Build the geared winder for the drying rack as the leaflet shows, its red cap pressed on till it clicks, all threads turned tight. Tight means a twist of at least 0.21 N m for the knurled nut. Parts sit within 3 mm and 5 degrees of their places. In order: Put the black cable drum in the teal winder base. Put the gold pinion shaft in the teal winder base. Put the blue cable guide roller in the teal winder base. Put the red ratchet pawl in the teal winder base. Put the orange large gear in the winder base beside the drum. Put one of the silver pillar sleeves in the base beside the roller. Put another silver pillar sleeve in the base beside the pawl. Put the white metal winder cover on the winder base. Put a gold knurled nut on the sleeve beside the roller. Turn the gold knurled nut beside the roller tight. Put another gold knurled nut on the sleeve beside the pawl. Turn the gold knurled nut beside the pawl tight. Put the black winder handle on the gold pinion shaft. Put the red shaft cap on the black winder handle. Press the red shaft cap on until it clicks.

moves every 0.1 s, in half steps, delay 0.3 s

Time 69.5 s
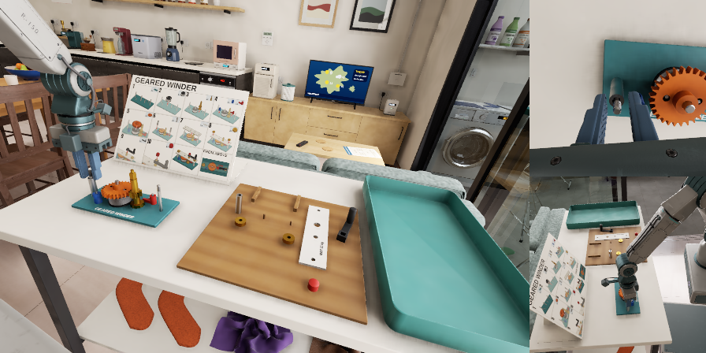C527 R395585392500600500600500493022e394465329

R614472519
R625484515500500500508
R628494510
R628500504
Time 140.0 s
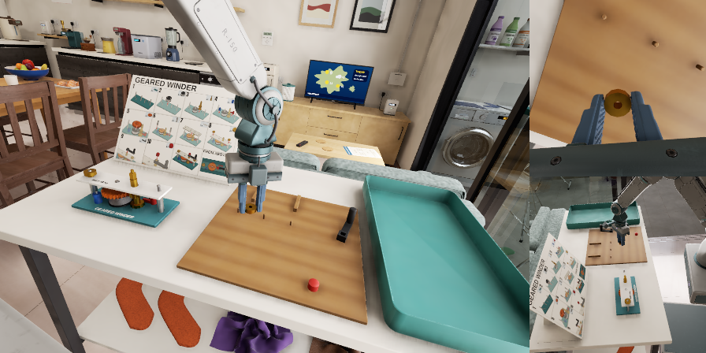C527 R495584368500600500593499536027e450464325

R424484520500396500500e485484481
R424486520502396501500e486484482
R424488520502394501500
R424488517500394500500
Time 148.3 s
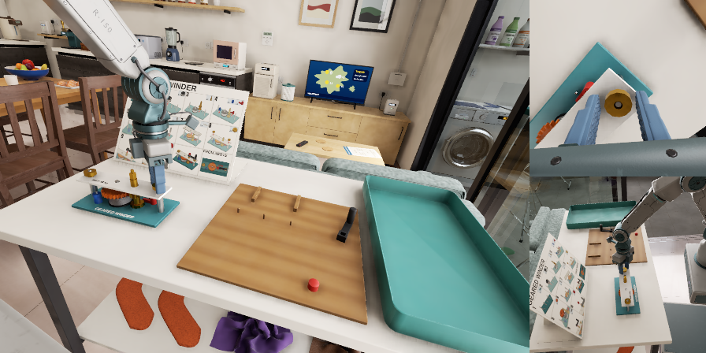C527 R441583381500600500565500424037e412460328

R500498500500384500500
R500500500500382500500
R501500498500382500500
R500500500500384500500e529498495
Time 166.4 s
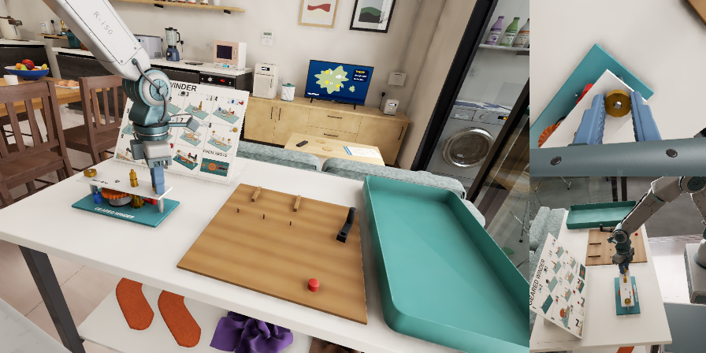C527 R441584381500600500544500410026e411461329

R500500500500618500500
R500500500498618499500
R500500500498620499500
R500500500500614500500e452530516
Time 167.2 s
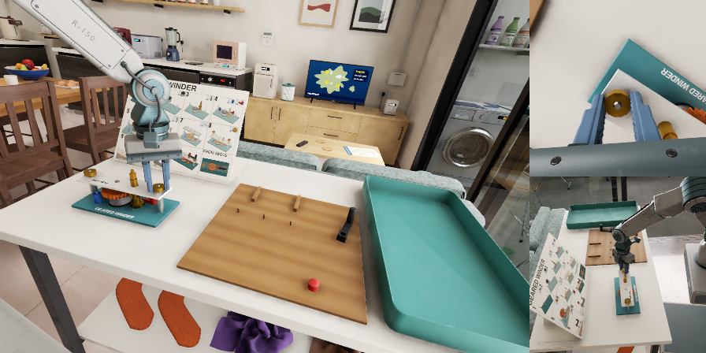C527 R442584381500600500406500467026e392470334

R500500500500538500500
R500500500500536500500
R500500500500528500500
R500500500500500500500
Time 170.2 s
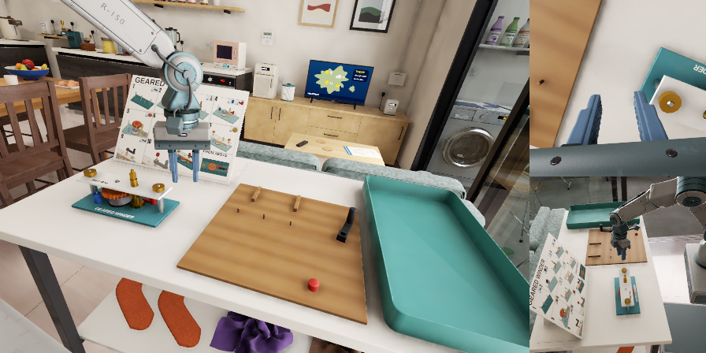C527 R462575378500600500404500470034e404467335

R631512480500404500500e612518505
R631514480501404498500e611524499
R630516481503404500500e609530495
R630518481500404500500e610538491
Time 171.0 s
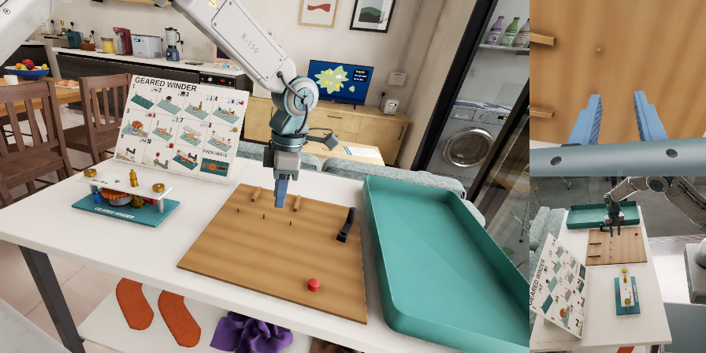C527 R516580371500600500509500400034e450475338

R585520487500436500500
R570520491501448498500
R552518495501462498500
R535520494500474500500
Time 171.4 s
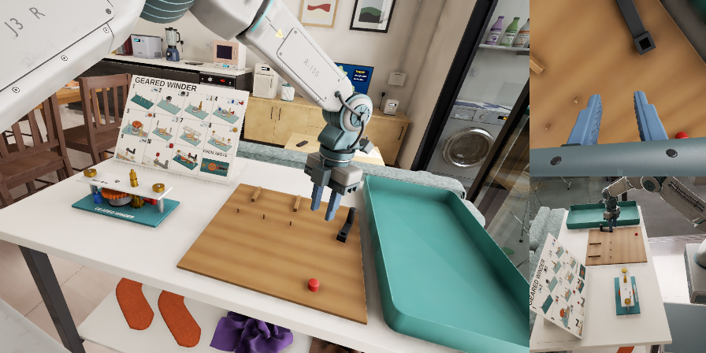C527 R540585368500600500564500423034e470485334

R520516497500484500500
R508508499
hold
hold
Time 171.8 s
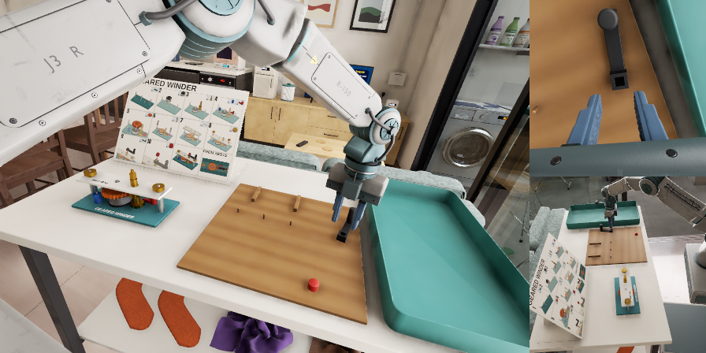C527 R552589366499600500584501445034e480493331

R501512506
R500528510500498500500
R500538510500496500500
R501538506
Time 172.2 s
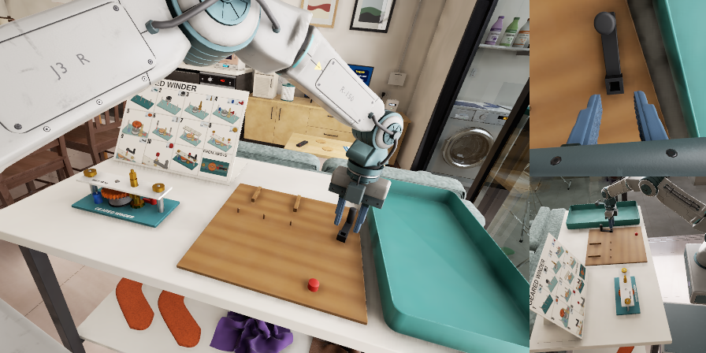C527 R553590366500600500585500448034e481494331

R500530500
R500524500
hold
hold
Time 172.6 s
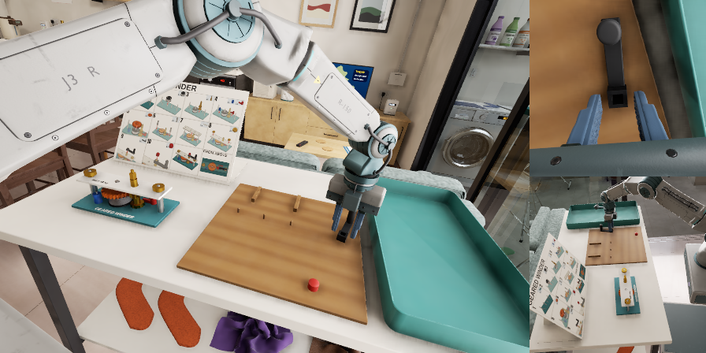C527 R553597368500600500586500450034e483498332

hold
R500500500500500500477
hold
hold
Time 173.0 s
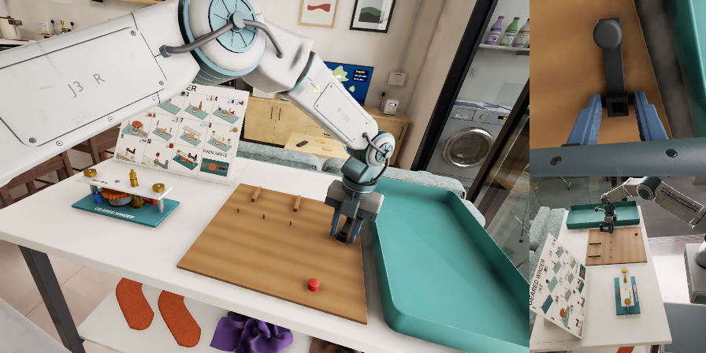C527 R553600368500600500586500450034e483500332

hold
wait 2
R487484500500504500500
R472470504500508500500
R443458509501516498500
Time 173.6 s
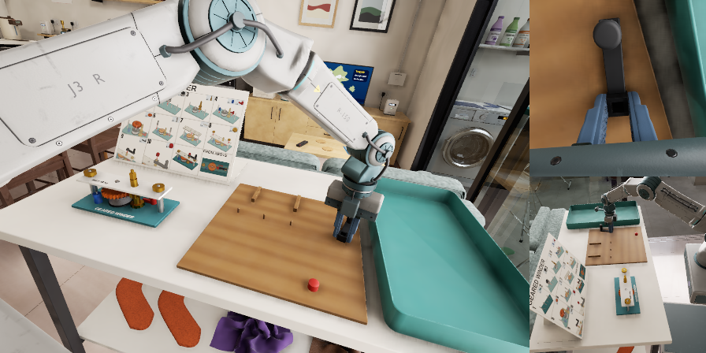C527 R553600368500600500586500449021e483500332

R413458512500524500500
R389456516500530500500e412424516
R378456518499534502500
R373460518499536502500
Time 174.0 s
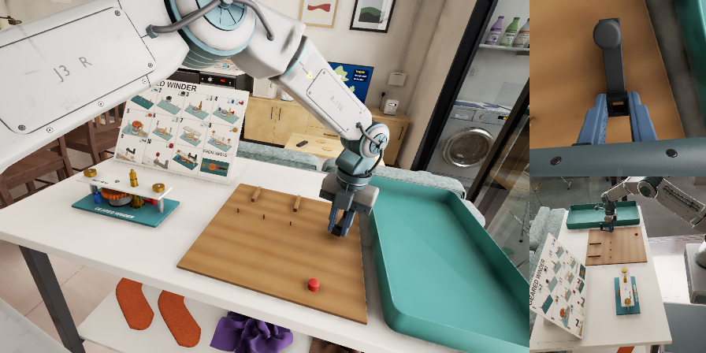C527 R547595368500600501583500444021e478493333

R371462517499536502500
R373466518500536500500
R373466518500536500500
R373468518499536502500
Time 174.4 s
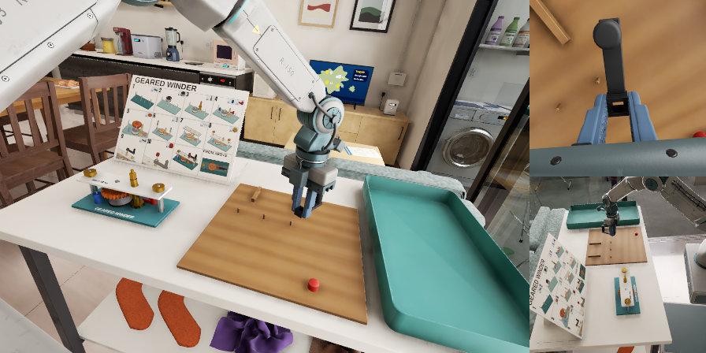C527 R523586372500600500568500427021e459478335

R371470517499536502500
R370472519500536500500e408466482
R370472519500536500500e409470478
R370474519500536500500e417474474
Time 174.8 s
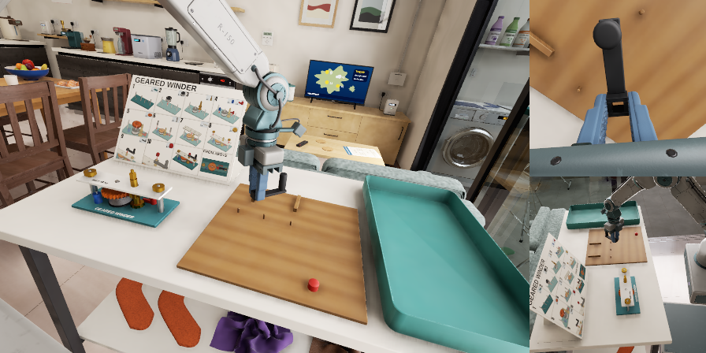C527 R497579375500600500547500412021e440467333

R371478517499536502500e423478472
R371480517499538502500e426482471
R373482518500538500500e429486471
R380486519502534501500e435490473
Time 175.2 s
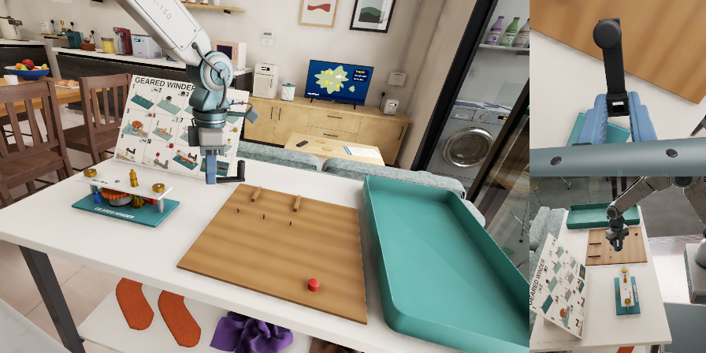C527 R470573379501600500523500403021e421460328

R391492515502530501500
R407498512500526500500
R426504511500522500500
R448512508499516502500
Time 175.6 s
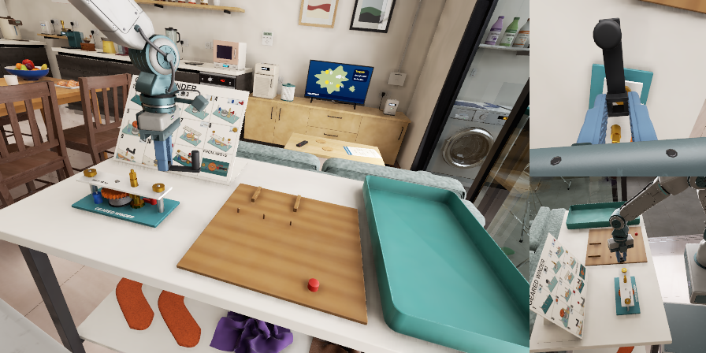C527 R443569382501600500497500400021e407457322

R468518506499510502500
R485514503
hold
hold
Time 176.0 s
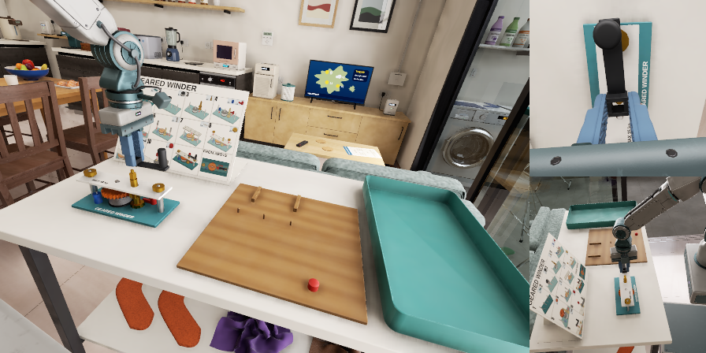C527 R427570384501600500481500402021e398458321

hold
hold
R501500498
R501502498
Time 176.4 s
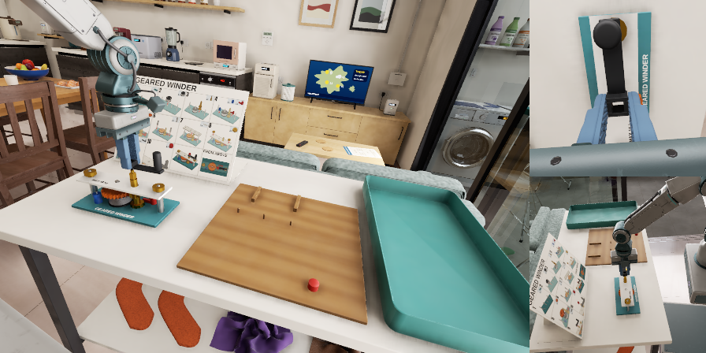C527 R425572385500600500479500402021e397459322

R501504498
R500506500
R500508500
R500510500
R500510500
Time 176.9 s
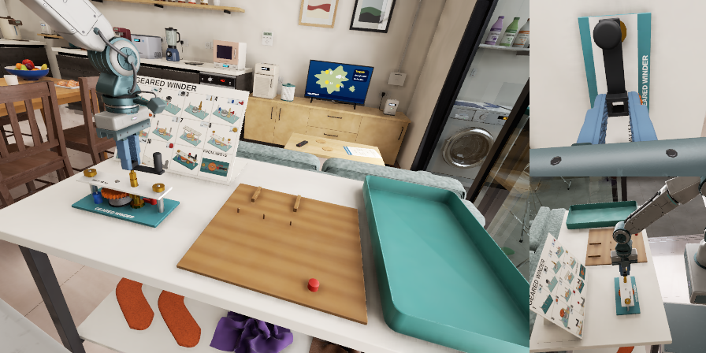C527 R426573385500600500479500402021e397459322

R500510500
R500510500
R500510500
R500510500
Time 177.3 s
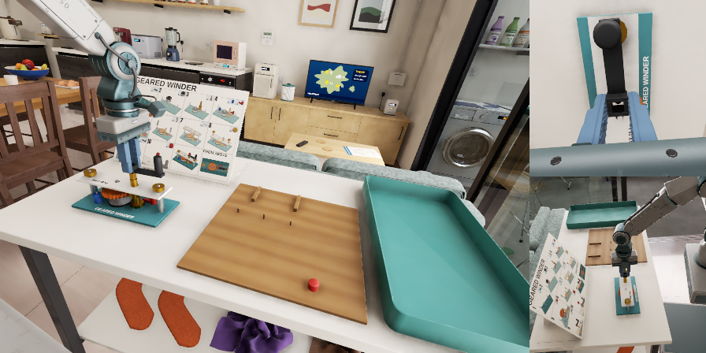C527 R426575385500600500479500402021e397459323

R501512498
R501512498
R500510500
R500510500
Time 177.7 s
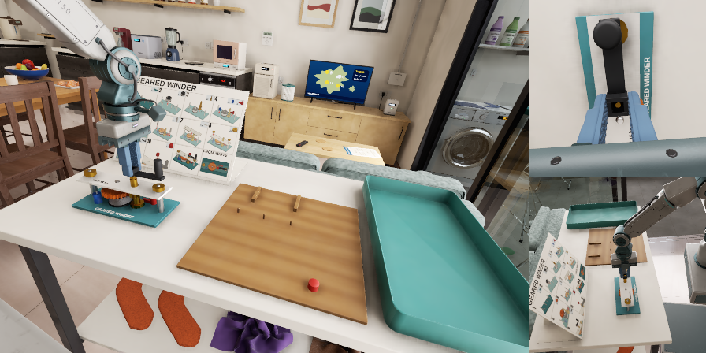C527 R425577385500600500479500402021e397460324

R500510500
hold
hold
hold
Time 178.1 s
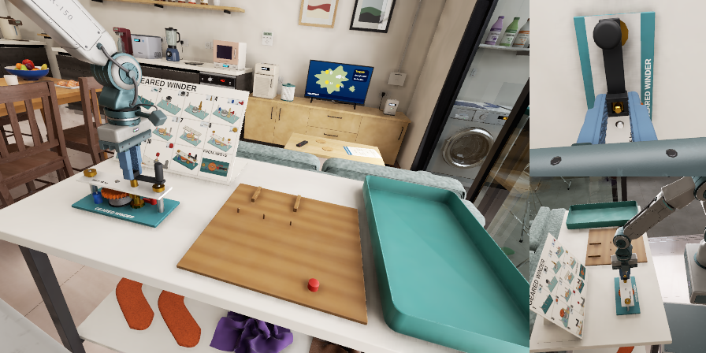C527 R426579384500600500479500402021e397461326

R500502500500500500510
R500502500500500500507
hold
hold
R500486500
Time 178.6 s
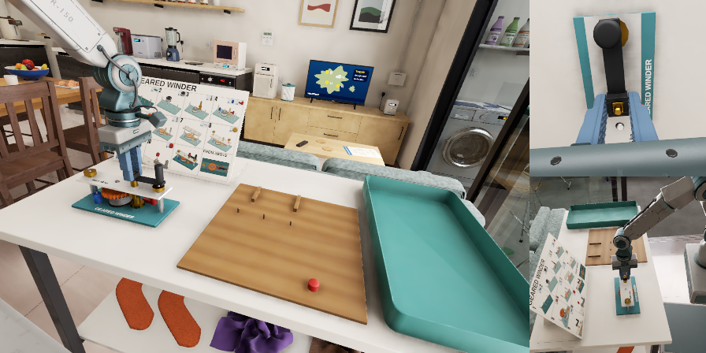C527 R426580384500600500479500402031e397461326

R500464500
R509440494500498500500
R528426483501494498500
R556430470500488500500
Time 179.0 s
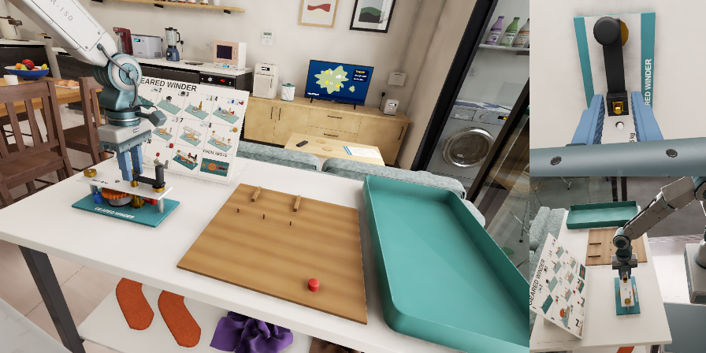C527 R426578385500600500479500402028e397461326

R587450456500482500500
R608476444500478500500
R616494440500476500500
R616506438500476500507
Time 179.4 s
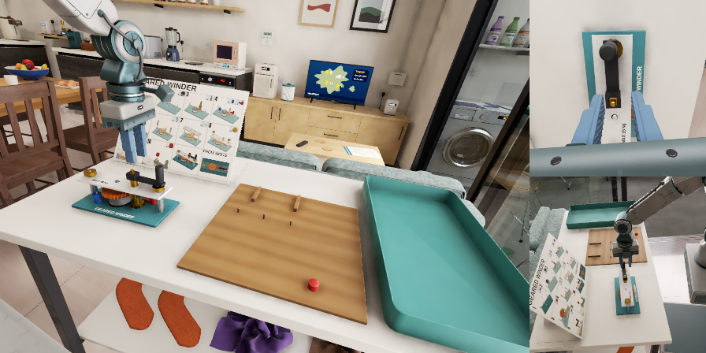C527 R433564380500600500485500401028e401455317

R617514439498476499500e547500508
R616520440498476499500e546506515
R615524442500476500500e553510520
R613528441500476500500
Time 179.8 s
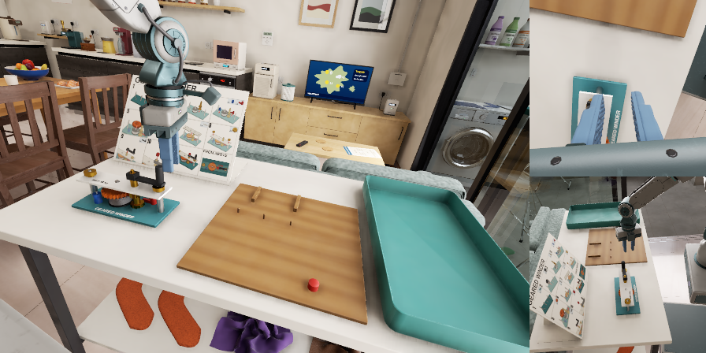C527 R457563368500600501502501400028e413451312

R615530439500476500500
R613532441498476499500
R614534443500476497500
R612538442501476498500
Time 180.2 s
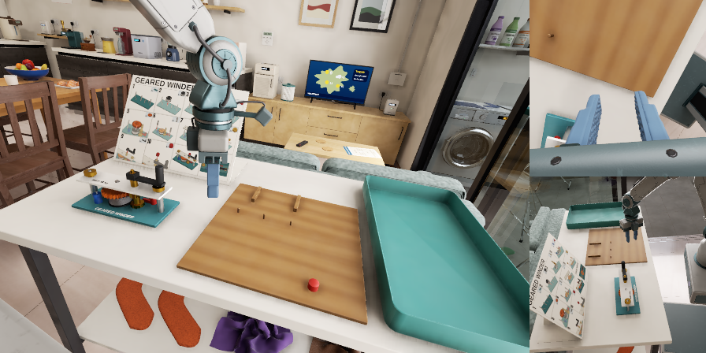C527 R481568356500600500519500402035e424453316

R609542443500476500500
R605544445500478500500
R596542450500480500500
R581538456501482498500
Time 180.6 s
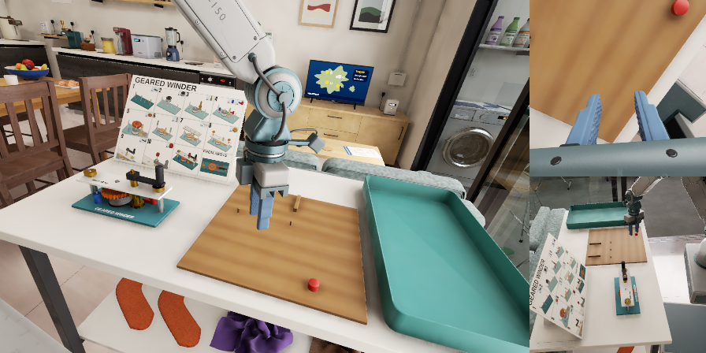C527 R504576344500600500535500406035e440458320

R567536465501484498500
R551532473498488499500
R533528483498494499500
R517518491
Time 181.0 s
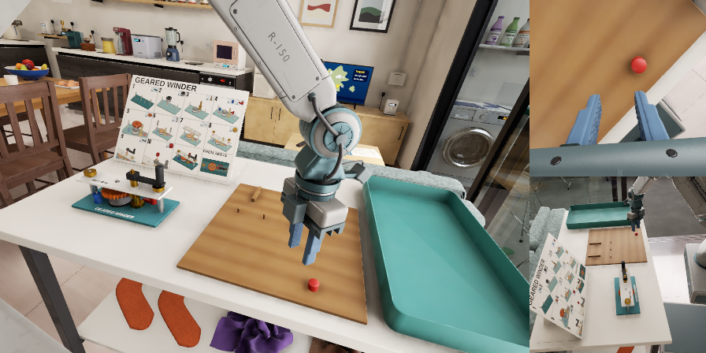C527 R523585334500600500548501412035e458466321

R505508496501498498500
hold
R500500500500500500500
hold
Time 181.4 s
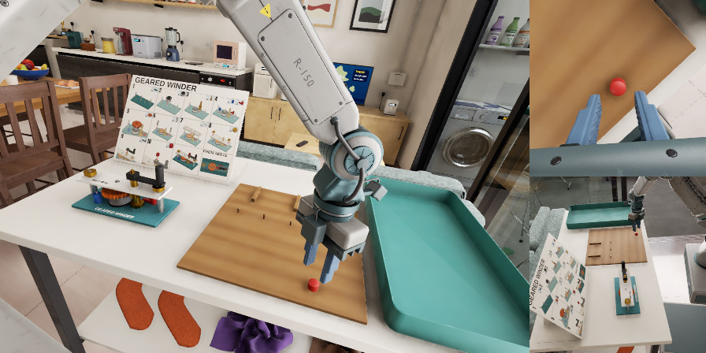C527 R529590331500600500552500414035e466470321

hold
R500514500
R500528500e510516513
R500540500
R500538500
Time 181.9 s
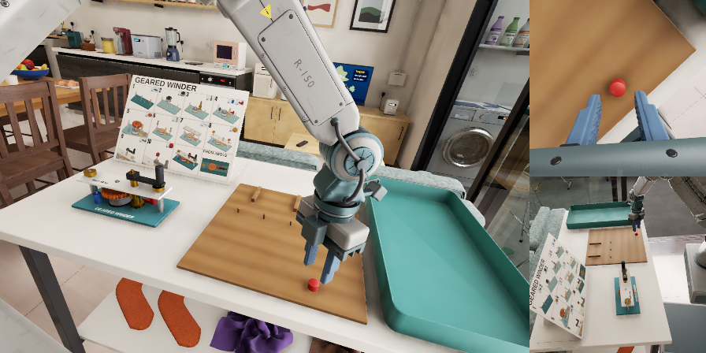C527 R530590331500600500552500415035e466471321

R500530500
R500520500
R499512502
hold
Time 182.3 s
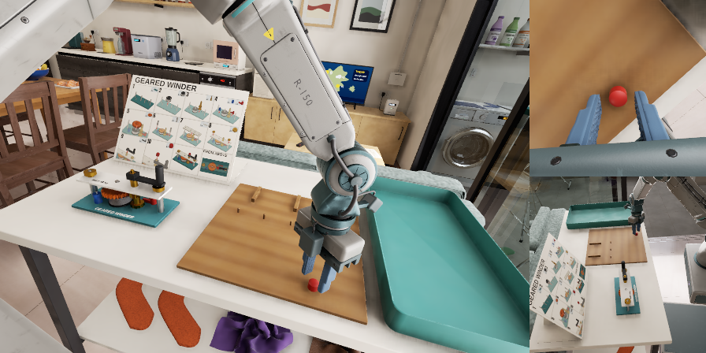C527 R529597331500600500552500415035e469474324

hold
R500498500500500500475
hold
hold
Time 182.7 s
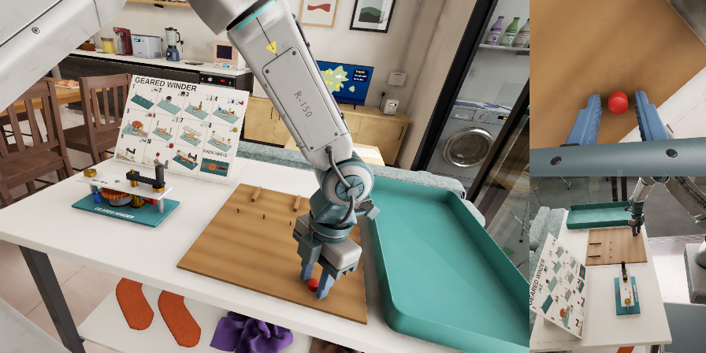C527 R529600331500600500552500415035e470476324

hold
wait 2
R490486500500498500500
R476472499500496500500
R446462501500490500500
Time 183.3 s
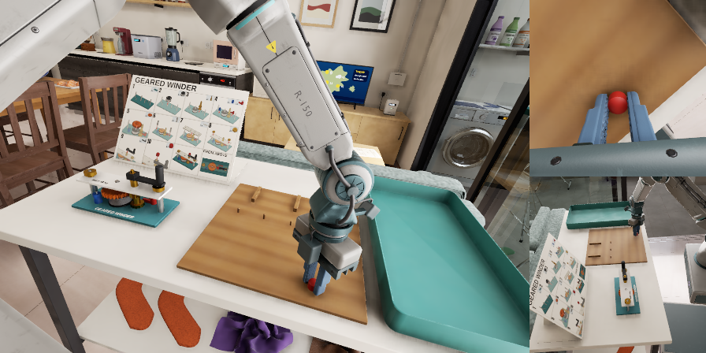C527 R529600331500600500552500415020e470476324

R418460505500486500500
R396458511500480500500
R385458512500478500500
R381460520499478502500
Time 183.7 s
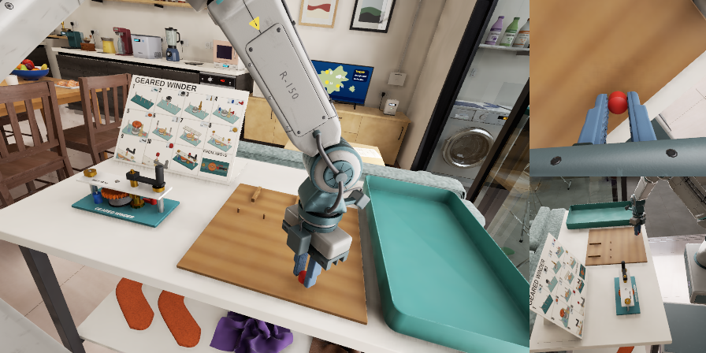C527 R522594332500600500556500417020e466471322

R379462526499478502500
R382464533499476502500
R384466537500476500500
R386468544499476502500
